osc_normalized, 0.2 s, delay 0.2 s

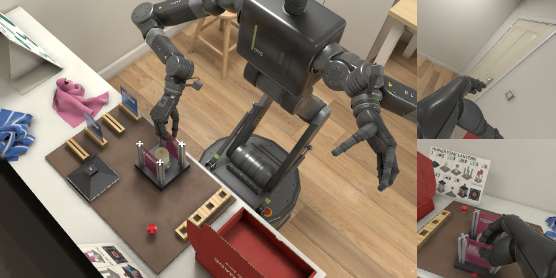R 420 -83 953, 11 43 -89, 99 -5 10, 5, tips 15 37 124, 25 57 125, 7 57 126, -10 40 59, -21 38 57. L 365 460 1373, 98 11 -19, 12 -99 4, 96, tips 15 12 123, 21 -106 124, 4 -106 125, -13 -107 122, -28 -104 102. Base. Camera 969 537 2205, -42 -35 -84, -70 71 5

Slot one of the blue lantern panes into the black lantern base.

[0.000, 0.000, 0.000, 0.000, 0.000, 0.000, 0.48, 0.000, 0.000, 0.000, 0.000, 0.000, 0.000, 0.000, 0.000, 0.000, 0.000, 0.002, 0.008, 0.000, 0.001, 0.008, 0.000, 0.000, 0.000, 0.000, 0.000, 0.000, -1.00, 0.000, 0.000, 0.000, 0.000, 0.000, 0.000, 0.000, 0.000, 0.000, 0.000, 0.000, 0.000, 0.000, 0.000, 0.000, 0.000, 0.000, 0.000]
